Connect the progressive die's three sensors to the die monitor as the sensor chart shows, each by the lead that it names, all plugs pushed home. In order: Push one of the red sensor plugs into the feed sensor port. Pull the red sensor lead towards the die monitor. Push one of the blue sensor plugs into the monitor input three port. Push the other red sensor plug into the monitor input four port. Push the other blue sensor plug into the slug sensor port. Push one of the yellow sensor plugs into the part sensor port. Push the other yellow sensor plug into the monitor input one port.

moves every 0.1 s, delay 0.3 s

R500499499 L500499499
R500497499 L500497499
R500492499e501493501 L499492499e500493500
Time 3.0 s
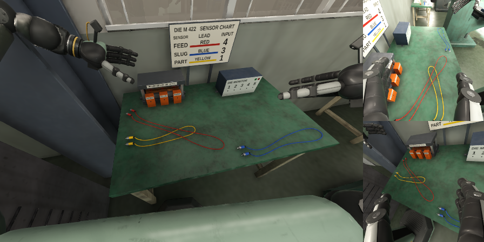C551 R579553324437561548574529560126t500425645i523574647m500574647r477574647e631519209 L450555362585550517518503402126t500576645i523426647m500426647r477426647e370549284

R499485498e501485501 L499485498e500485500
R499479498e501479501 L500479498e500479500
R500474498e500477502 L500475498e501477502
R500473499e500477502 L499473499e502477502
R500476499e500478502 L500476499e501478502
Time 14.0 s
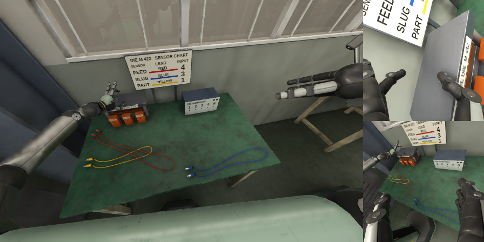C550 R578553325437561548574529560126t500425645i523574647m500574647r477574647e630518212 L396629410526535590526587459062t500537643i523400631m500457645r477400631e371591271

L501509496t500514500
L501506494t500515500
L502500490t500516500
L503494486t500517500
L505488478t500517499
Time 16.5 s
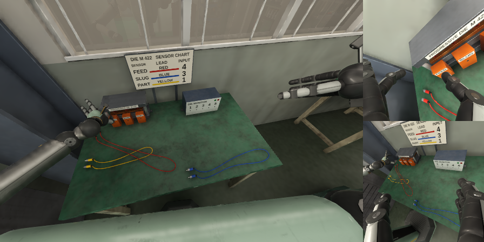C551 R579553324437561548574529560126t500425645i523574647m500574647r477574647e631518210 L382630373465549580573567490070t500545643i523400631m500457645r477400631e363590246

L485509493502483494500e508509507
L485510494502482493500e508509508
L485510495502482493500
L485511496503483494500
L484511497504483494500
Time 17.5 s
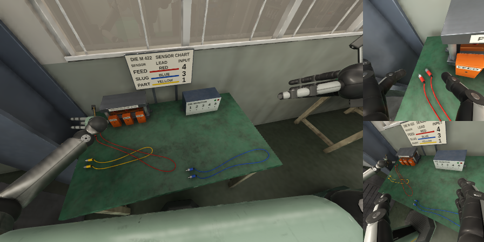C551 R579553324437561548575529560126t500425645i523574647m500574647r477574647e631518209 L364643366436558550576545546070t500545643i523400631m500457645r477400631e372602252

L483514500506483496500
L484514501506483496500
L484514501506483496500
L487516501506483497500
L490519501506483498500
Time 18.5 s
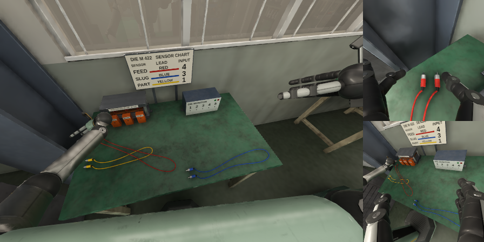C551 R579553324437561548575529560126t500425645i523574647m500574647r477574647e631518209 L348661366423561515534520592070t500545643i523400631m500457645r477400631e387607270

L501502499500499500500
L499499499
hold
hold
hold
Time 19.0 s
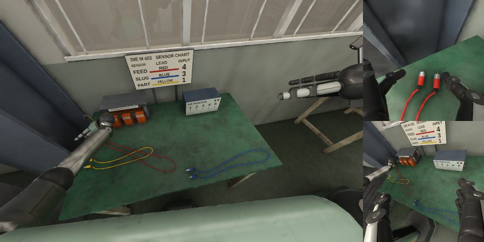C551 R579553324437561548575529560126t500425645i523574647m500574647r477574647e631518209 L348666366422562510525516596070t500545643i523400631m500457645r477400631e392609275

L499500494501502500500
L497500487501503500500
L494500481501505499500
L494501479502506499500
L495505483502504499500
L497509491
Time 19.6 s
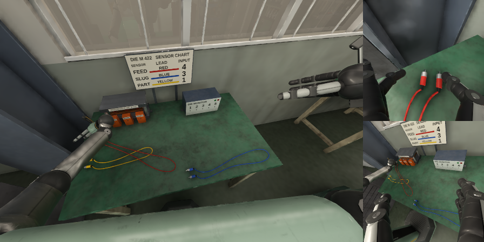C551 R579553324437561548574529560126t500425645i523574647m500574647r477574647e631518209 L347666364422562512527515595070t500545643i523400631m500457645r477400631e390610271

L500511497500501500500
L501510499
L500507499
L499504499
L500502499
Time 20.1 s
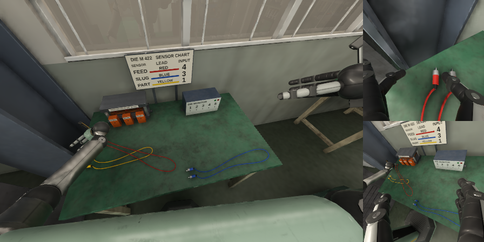C551 R579553324437561548574529560126t500425645i523574647m500574647r477574647e631518210 L345669357424562519533513593070t500545643i523400631m500457645r477400631e387613261

hold
hold
hold
L499500499
L499502499
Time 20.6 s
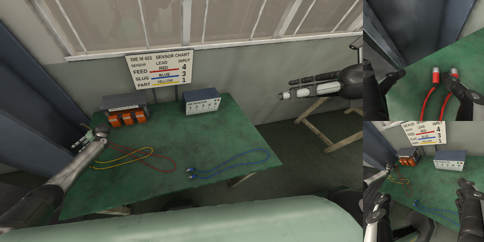C551 R579553324437561548574529560126t500425645i523574647m500574647r477574647e631518209 L345672357424562519534513593070t500545643i523400631m500457645r477400631e388613261

L500505499
L500505499
L500505499
L500505499
L500499499
hold
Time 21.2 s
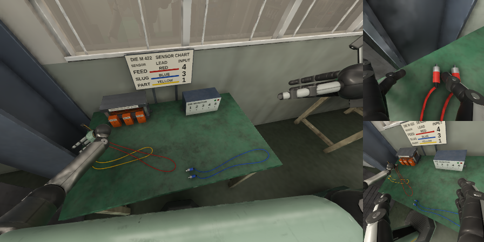C551 R579553324437561548574529560126t500425645i523574647m500574647r477574647e631518209 L345673357424562519533513593070t500545643i523400631m500457645r477400631e388614262

hold
hold
hold
hold
L500500499
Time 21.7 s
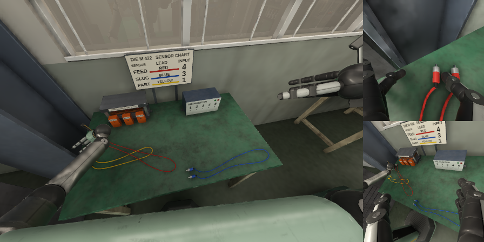C551 R579553324437561548574529560126t500425645i523574647m500574647r477574647e631518209 L345673357424562519534513593070t500545643i523400631m500457645r477400631e389614262

L500501499
L500503499
L500505499
L500499499
hold
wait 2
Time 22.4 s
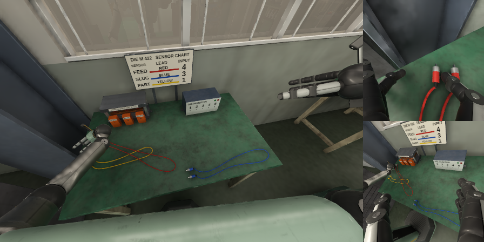C551 R579553324437561548574529560126t500425645i523574647m500574647r477574647e630518210 L345674358424562519533512594069t500544643i523400631m500457645r477400631e389614262

hold
hold
Lt500498497i500498498m500502497r500498498
L500499499499500500500t500494493m500505493
Lt500491488m500508488
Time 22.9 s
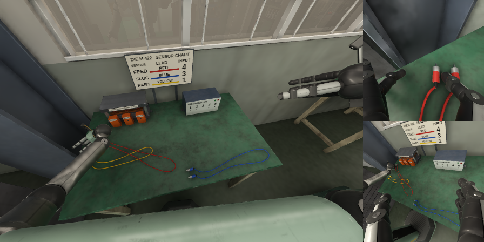C551 R579553324437561548574529560126t500425645i523574647m500574647r477574647e631518209 L345673357424562519534513593070t500545643i523400631m500457645r477400631e389614262

Lt500490488i500497497m500509488r500497497
L499499499t500491491m500510492
L499500499m500509496
L498501499t500497498m500503499
L497502499t500497500m500504500
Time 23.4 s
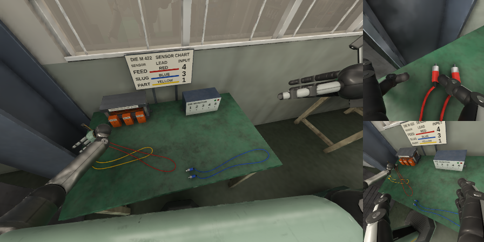C551 R579553324437561548574529560126t500425645i523574647m500574647r477574647e631518209 L345673357424563518534514593048t500534632i523401632m500468632r477401632e389614262

L496503499t500502505m500501500
L496503499t500497500i500498498m500510497r500498498
L496502499t500493497i500501501m500515494r500501501
L496502499t500490495i500504503m500517493r500504503
L496502499t500498501i500495496m500494503r500495496
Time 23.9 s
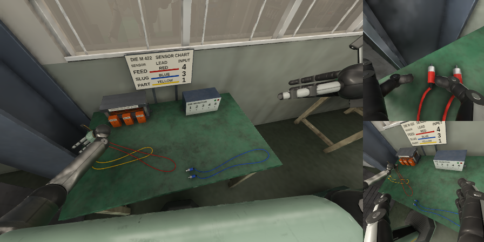C551 R579553324437561548574529560126t500425645i523574647m500574647r477574647e631518209 L344675357424563518534514593037t500530630i523401632m500475630r477401632e389614262

L497502498i500495495r500495495
Lt500503502i500494495r500494495
hold
hold
hold
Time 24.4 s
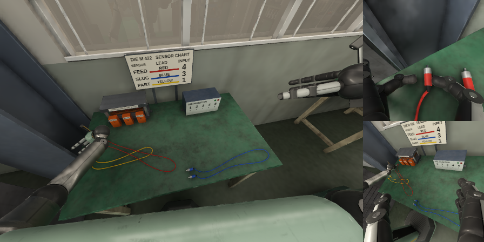C551 R579553324437561548574529560126t500425645i523574647m500574647r477574647e631518209 L342676357424563518534514593028t500524629i523399631m500479630r477399631e390615262

hold
hold
L500500500500498500500t500495500m500504500
L500501500500497500500t500494500m500505500
L501502500500497500500m500505500
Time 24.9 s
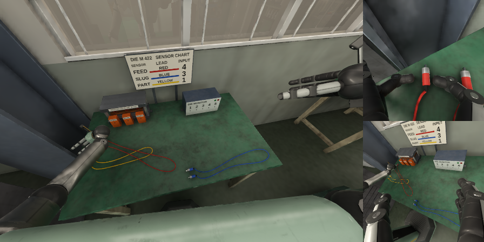C551 R579553324437561548574529560126t500425645i523574647m500574647r477574647e631518209 L342676357424563518534514593032t500526629i523397629m500476631r477397629e390615262

L502502500501497500500m500505500
L501502500500497500500m500505500
L500503499t500498501m500505500
Lt500498501m500505500
Lt500497501m500505500
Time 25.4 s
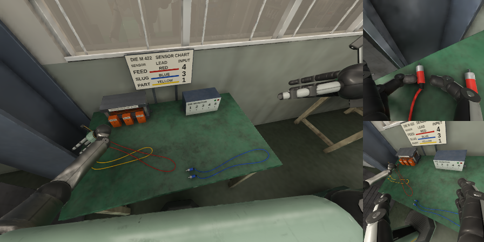C551 R579553324437561548574529560126t500425645i523574647m500574647r477574647e631518209 L342677357423562515529513595020t500520628i523397629m500482631r477397629e391615265

Lt500496501m500505500
Lt500496500m500505500
Lt500501500m500501499
Lt500494496i500502502m500512492r500502502
Lt500487491i500505504m500523482r500505504
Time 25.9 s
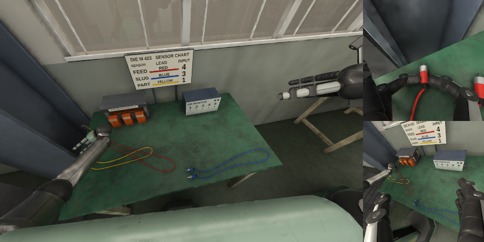C551 R579553324437561548574529560126t500425645i523574647m500574647r477574647e630518210 L342677358423562514528513595011t500517629i523397629m500488631r477397629e392615266

Lt500482488i500508506m500528477r500508507
Li500506505r500507506
Lt500482489i500506505m500529477
Li500507505m500529476r500508507
L499502499501500499500r500509507
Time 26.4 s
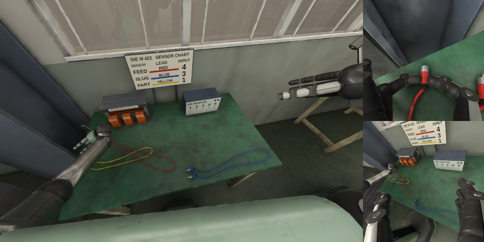C551 R579553324437561548574529560126t500425645i523574647m500574647r477574647e630518210 L342677358423562513528514595008t500516628i523403634m500490630r477398630e392615266

hold
Li500505503m500529475
Lt500482488i500506503r500507505
Li500488491r500495495
Li500484488r500491492
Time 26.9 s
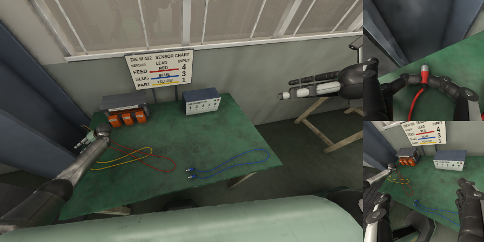C551 R579553324437561548574529560126t500425645i523574647m500574647r477574647e630518210 L342677357423563513527514595008t500515628i523411640m500490631r477401632e392615267

Li500484488r500494494
Lr500499500
hold
Lr500503503
Lr500501502
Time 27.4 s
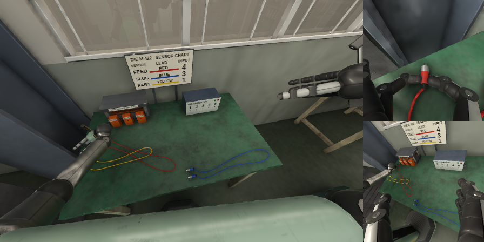C551 R579553324437561548574529560126t500425645i523574647m500574647r477574647e630518210 L342677358423563513527513595008t500515628i523399630m500490631r477394626e392615266

hold
hold
hold
hold
hold
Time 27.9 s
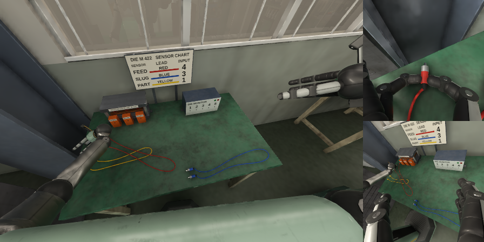C551 R579553324437561548574529560126t500425645i523574647m500574647r477574647e630518210 L342677358423563513527513595008t500515628i523397629m500490631r477397628e392615266

L500499499
L500496499
L500489499
L502482499500502500500
L507480498500505500500
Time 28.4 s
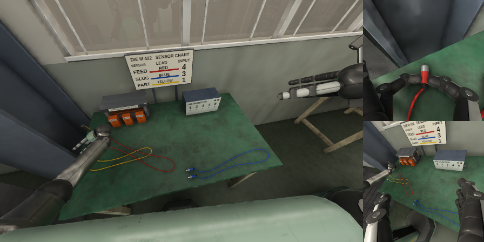C551 R579553324437561548574529560126t500425645i523574647m500574647r477574647e631518210 L343677357424563513528513595008t500515628i523397629m500490631r477398629e392615266

L512481498500508500500
L517484499500512500500
L522487499500515500500
L524490499500516500500e489500476
L525491499500517499500e491500476
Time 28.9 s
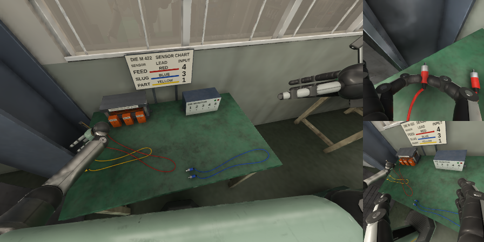C551 R579553324437561548574529560126t500425645i523574647m500574647r477574647e631518209 L347668357425563521537513592008t500515628i523397629m500490631r477398630e387613261

L525492499501517499500e495502476
L525494498501517500500
L525495499500518500500
L525495499500517499500
L526497499500517499500
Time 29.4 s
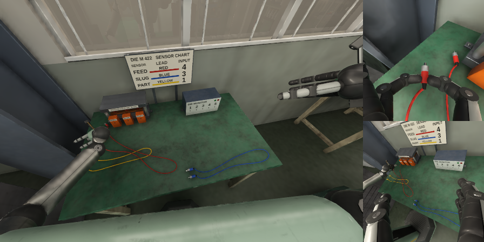C551 R579553324437561548574529560126t500425645i523574647m500574647r477574647e631518209 L361663358436563543563513576008t500515628i523397629m500490631r477398630e382614248

L525498499500517500500e499502482
L524499500500518500500e498500484
L523501501500517499500
L520503503500515499500
L516504506500514500500
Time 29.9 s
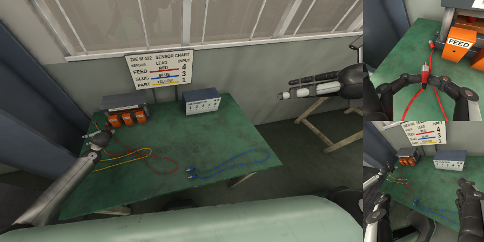C551 R579553324437561548574529560126t500425645i523574647m500574647r477574647e631518210 L375661359453564561585513551008t500515628i523397629m500490631r477398630e382615237

L508505511500511500500
L502506516500508499500
L498506517500506499500e501500513
L497506516500505500500
L497504511
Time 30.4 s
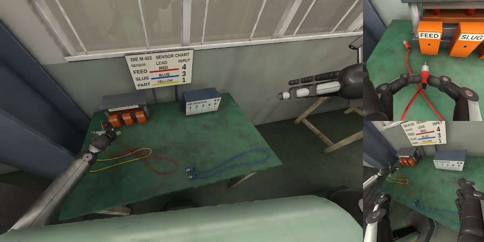C551 R579553325437561548574529560126t500425645i523574647m500574647r477574647e631518210 L384664363470564571595513528008t500515628i523397629m500490631r477398630e383616234

L498502507
L499500502501501500500
hold
L499500499
hold
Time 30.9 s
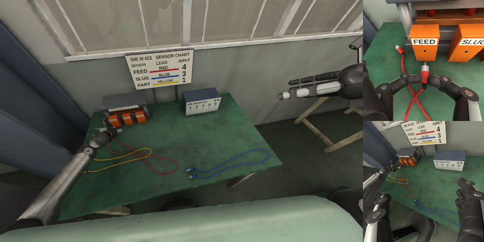C551 R579553324437561548575529560126t500425645i523574647m500574647r477574647e631518209 L383666370475565572597513523008t500515628i523397629m500490631r477398630e384617240

hold
L500499499
hold
L499499501499500499500
L498499504498499499500
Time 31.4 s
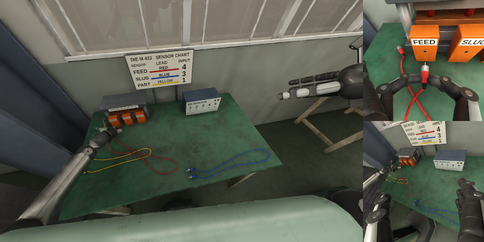C551 R579553324437561548574529560126t500425645i523574647m500574647r477574647e631518210 L383667370475564573597513522008t500515628i523397629m500490631r477398630e384617240

L497498508497499499500
L497498510497499499500
L497498510497499499500
L498499509
L498499508
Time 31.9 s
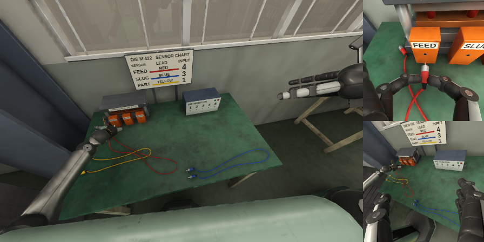C551 R579553324437561548575529560126t500425645i523574647m500574647r477574647e631518210 L382666373475567570597512523008t500515628i523397629m500490631r477398630e385617243

L498498507
L497499506
L498499507500500500500
L498498508
L498498509e500497509
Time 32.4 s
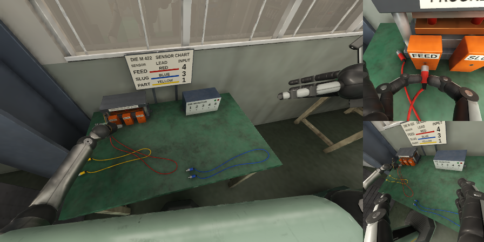C551 R579553324437561548574529560126t500425645i523574647m500574647r477574647e631518210 L381666377475569568597512523008t500515628i523397629m500490631r477398630e387618249

L497498511
L497498512
L498498510
L498498510
L498498510
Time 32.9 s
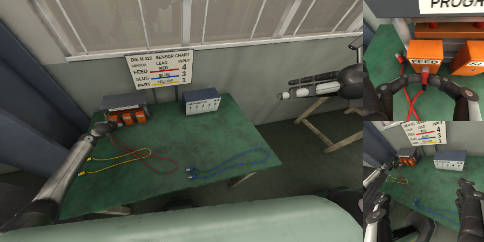C551 R579553325437561548574529560126t500425645i523574647m500574647r477574647e631518210 L380666380475569568597512523008t500515628i523397629m500490630r477398630e387617253

L498498509
hold
hold
hold
L499498505
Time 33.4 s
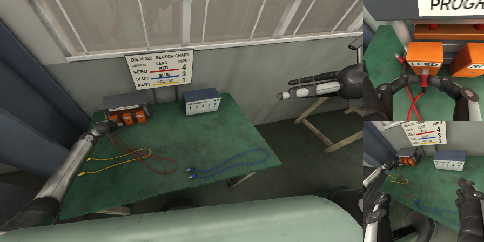C551 R579553325437561548574529560126t500425645i523574647m500574647r477574647e631519211 L380667381475569568597512523008t500515628i523397629m500490630r477398630e388617254

L500498502
L501498500
L501497498
hold
L502498498
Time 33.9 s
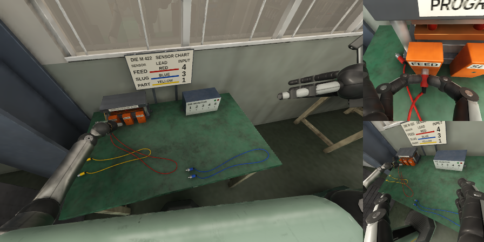C551 R579553325437561548574529560126t500425645i523574647m500574647r477574647e631518210 L380666381475569568597512523008t500515628i523397629m500490630r477398630e388617253

hold
hold
hold
hold
L501498498
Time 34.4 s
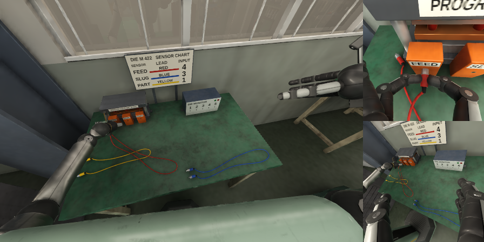C551 R579553324437561548575529560126t500425645i523574647m500574647r477574647e631518209 L380666380475569568597512523007t500515629i523397629m500490631r477398630e388617252

hold
hold
hold
hold
hold
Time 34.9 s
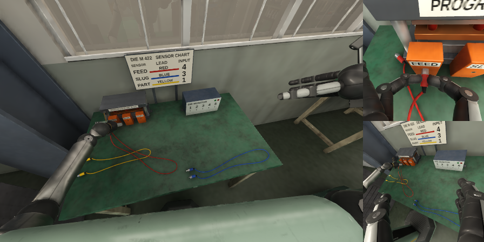C551 R579553324437561548574529560126t500425645i523574647m500574647r477574647e631518209 L380666380475569568597512523007t500515629i523397629m500490631r477398630e388617252

hold
hold
hold
hold
hold
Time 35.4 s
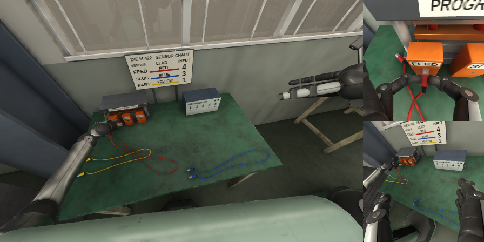C551 R579553324437561548575529560126t500425645i523574647m500574647r477574647e631518209 L380666380475569568597512523007t500515629i523397629m500490631r477398630e388617252

Lt500489494m500518488
Lt500499499m500502499r500499500
Lt500501500m500499500
hold
Lt500502500m500499500r500501501
Lt500502500m500499500r500502502
Lt500505500m500495500
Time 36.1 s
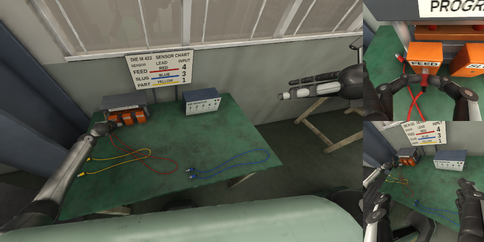C551 R579553324437561548574529560126t500425645i523574647m500574647r477574647e631518209 L380666380475569568597512523008t500516629i523397629m500490631r477399630e388617252

Lt500507500m500489499r500499499
Lt500509500m500488499
L500499499r500498498
Lt500503500
hold
hold
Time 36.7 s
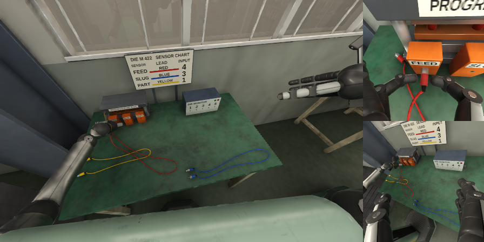C551 R579553324437561548574529560126t500425645i523574647m500574647r477574647e631518209 L380666380475569568597512523024t500522629i523397629m500480631r477399630e387617252

hold
L500498499
L500496499
L501492498
L502487496
L503482492
L504478488500498500500e495499492
